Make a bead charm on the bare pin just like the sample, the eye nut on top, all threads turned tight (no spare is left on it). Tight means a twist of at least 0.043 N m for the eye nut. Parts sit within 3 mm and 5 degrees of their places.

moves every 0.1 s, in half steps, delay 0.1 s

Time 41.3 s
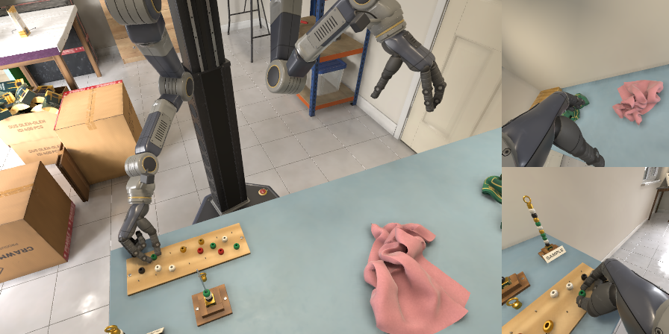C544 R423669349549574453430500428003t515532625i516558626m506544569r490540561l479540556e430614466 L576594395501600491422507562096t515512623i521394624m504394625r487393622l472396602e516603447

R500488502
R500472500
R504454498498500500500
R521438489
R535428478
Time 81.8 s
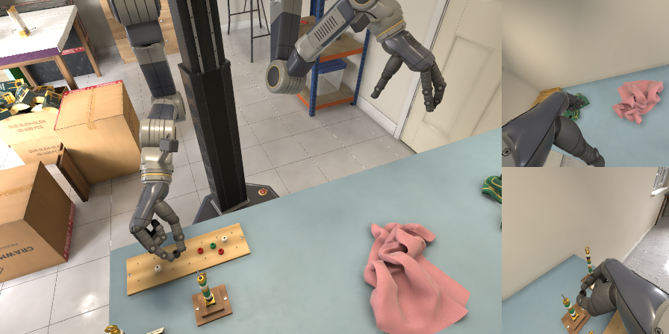C544 R455626325550572453432500427002t516534624i516559626m507543569r490541561l478540555e429619440 L576594395501600491422507562096t515512623i521394624m504394625r487393622l472396602e516603447

R525496489
hold
hold
hold
R508500492
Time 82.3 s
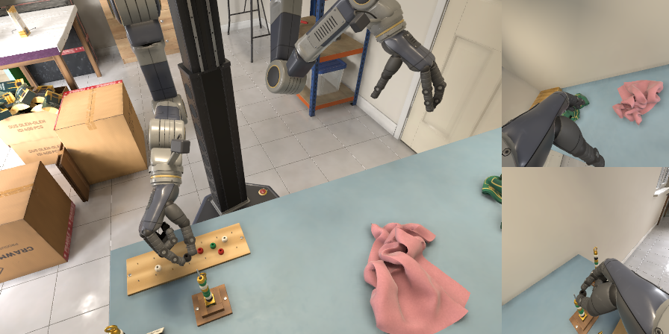C544 R459626324551572453432500426002t516534624i516559626m507543569r490541561l478540555e430619438 L576594395501600491422507562096t515512623i521394624m504394625r487393622l472396602e516603447

R519500483
R521500483
R517500487
R508502492
R504504498
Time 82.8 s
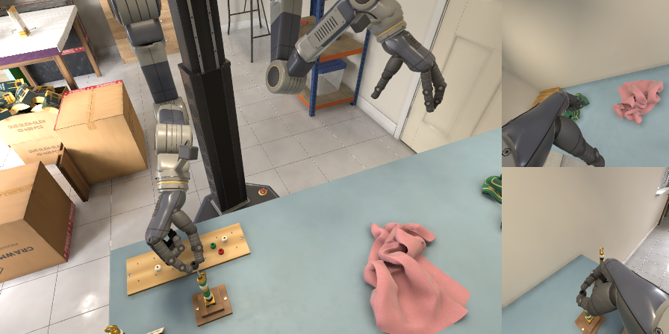C544 R463627319551572453432500426002t516534624i516559626m507543569r490541561l478540555e431619434 L576594395501600491422507562096t515512623i521394624m504394625r487393622l472396602e516603447

R500506502
R500506502
R500508502
R500510502t500504499
R500518502
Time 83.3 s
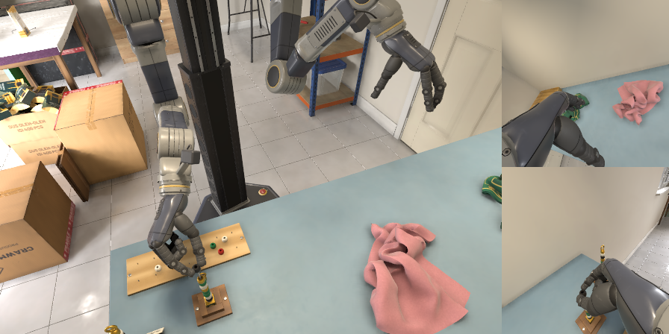C544 R463629319551572453432500426002t516534624i516559626m507543569r490541561l478540555e431619434 L576594395501600491422507562096t515512623i521394624m504394625r487393622l472396602e516603447

R498524502
R498528502
R500528502t500503499i501496499
R500518504t500501500i500499500
Rt500499500i500501500
